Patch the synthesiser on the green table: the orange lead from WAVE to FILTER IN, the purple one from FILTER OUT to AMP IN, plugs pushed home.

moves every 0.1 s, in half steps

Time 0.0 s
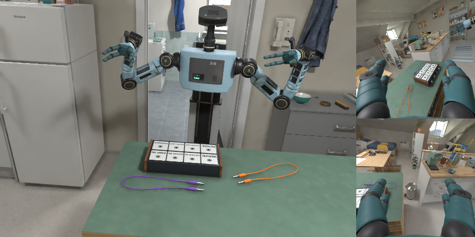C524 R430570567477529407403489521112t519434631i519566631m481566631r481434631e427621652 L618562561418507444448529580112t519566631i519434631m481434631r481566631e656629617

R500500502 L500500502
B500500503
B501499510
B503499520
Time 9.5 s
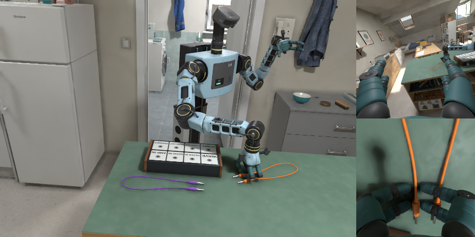C524 R578671483500600500534500406014t519485609i519516609m481515609r481484609e512620521 L662562639500507400404529502112t519566631i519434631m481434631r481566631e638629702

Rt500505500i500495500m500495501r500505500
Rt500505500i500495500m500500501r500501500
Rt500505500i500495500m500501500
Rt500505500i500495500r500499499
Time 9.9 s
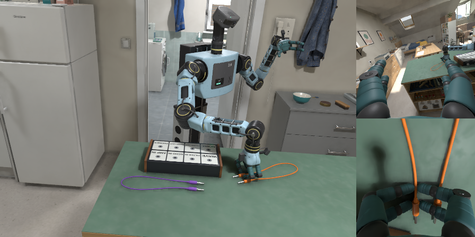C524 R578671483500600500534500406004t519491609i519510609m481513610r481487610e512620521 L662562639500507400404529502112t519566631i519434631m481434631r481566631e638629702

Rt500505500i500495500
Rt500506500i500494500
Rt500502498i500497497m500497498r500503498
Rt500507493i500489491m500488492r500512493
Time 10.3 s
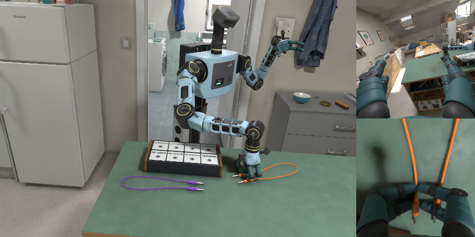C524 R578671483500600500534500406000t519494611i519509611m481514609r481486609e512620521 L662561639500507400404529502112t519566631i519434631m481434631r481566631e638629702

Rt500512488i500482483m500482486r500518486
Rt500513487i500480481m500481483r500519484
R498494501t500512490i500482483m500482485
R498480501499502498500r500518485
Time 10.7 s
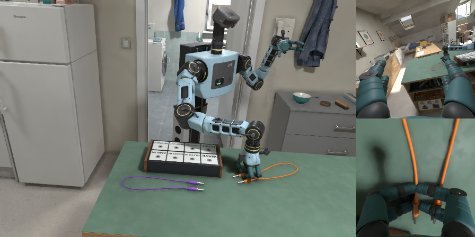C524 R578671483500600501534500406000t519495608i519506608m481511608r481489608e512620521 L662562639500507400404529502112t519566631i519434631m481434631r481566631e638629702

R498462501494504495500m500482485
R498440501487510489500
R498428504480514485500
R498424504473518480500
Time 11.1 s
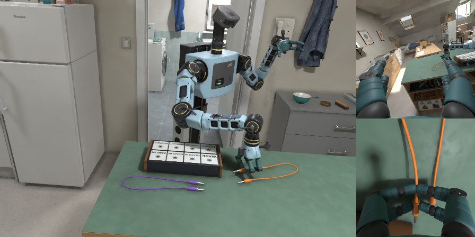C524 R579663483505600494530493405000t519495608i519506608m481511608r481489608e508618520 L662562639500507400404529502112t519566631i519434631m481434631r481566631e638629702

R498430504471520476500e446482499
R498440504474518477500
R495452503478516479500
R495460503481512484500
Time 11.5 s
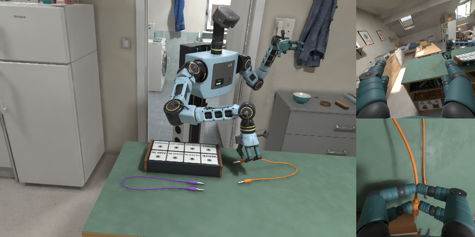C524 R579653483515596477517475405000t519495608i519506608m481511608r481489608e500616521 L662561639500507400404529502112t519566631i519434631m481434631r481566631e638629702

R495470503486510488500
hold
hold
hold
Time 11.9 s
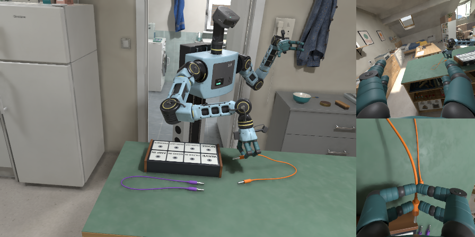C524 R578649483519594471512468406000t519495608i519506608m481511608r481489608e496615521 L662561639500507400404529502112t519566631i519434631m481434631r481566631e638629702

hold
R497492500500502493500
R496484498498504484500
R493472497500508473500
R489464495499510464500
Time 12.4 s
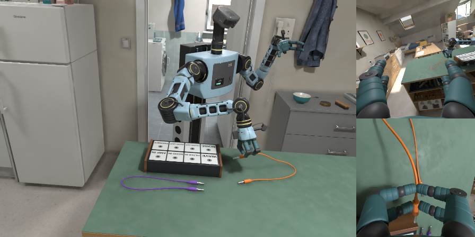C524 R578648483524593470509467406000t519495608i519506608m481511608r481489608e493614522 L662562639500507400404529502112t519566631i519434631m481434631r481566631e638629702

R488456496500510458500
R487450495499510454500
R484446494499512454500
R479446495498512452500
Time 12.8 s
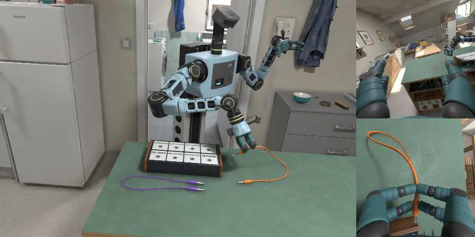C524 R577639481545583467493467406000t519495608i519506608m481511608r481489608e481608525 L662561639500507400404529503112t519566631i519434631m481434631r481566631e638629702

R479446498499510454500
R481448501499508457500e440290530
R482448506499508457500
R472448502499510454500
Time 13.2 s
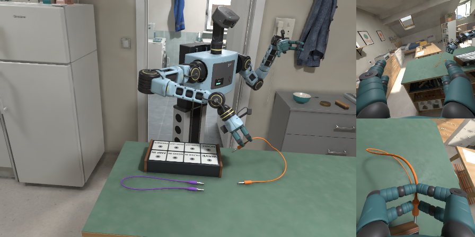C524 R574631481562569463479469407000t519496608i519506608m481511608r481489608e470580530 L662561639500507400404529502112t519566631i519434631m481434631r481566631e638629702

R458448500500512451500
R447450501500514451500
R440458506500512451500
R438468510500512451500
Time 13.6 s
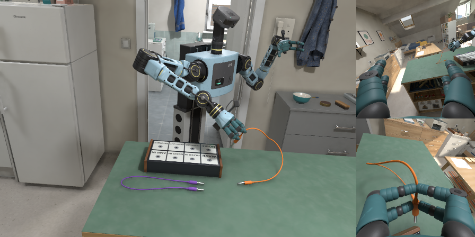C524 R567622481575550457465475410000t519496608i519506608m481511608r481489608e464566540 L662562639500507400404529502112t519566631i519434631m481434631r481566631e638629702

R436480514500512451500
R437490518500510451500
R436504521501510453500
R435518522500510456500
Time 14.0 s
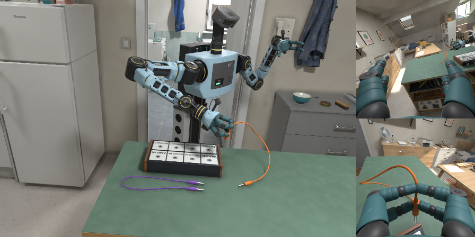C524 R556619483583528451453486413000t519496608i519506608m481511608r481489608e452580554 L662561639499507400404529503112t519566631i519434631m481434631r481566631e638629702

R439538518499510461500
R450556516500508468500
R465564510499504478500e496542518
R480560507501502487500
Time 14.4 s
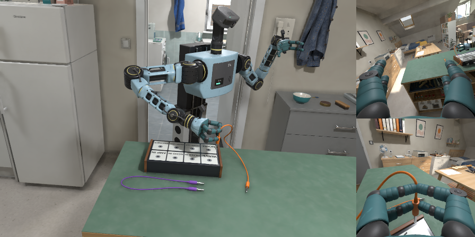C524 R547626486584511447448496415000t519496608i519506608m481511608r481489608e449592563 L662561639500507400404529503112t519566631i519434631m481434631r481566631e638629702

R491542501
R496524501
hold
hold
